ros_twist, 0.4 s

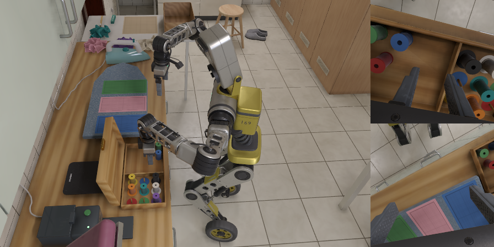R 336 59 260, 0 0 -100, 0 100 0, 110. L 326 345 83, -1 1 -100, -26 97 1, 40. Base. Camera 51 1153 1128, 11 -70 -70, -98 -18 3

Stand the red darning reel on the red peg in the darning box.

right_twist: {linear: {x: 0.000, y: 0.000, z: 0.000}, angular: {x: 0.00, y: 0.00, z: 0.00}}
right_gripper: {position: 0.110}
left_twist: {linear: {x: 0.057, y: -0.128, z: -0.001}, angular: {x: 0.00, y: 0.00, z: 0.00}}
left_gripper: {position: 0.040}
cmd_vel: {linear: {x: 0.000, y: 0.000}, angular: {z: 0.000}}
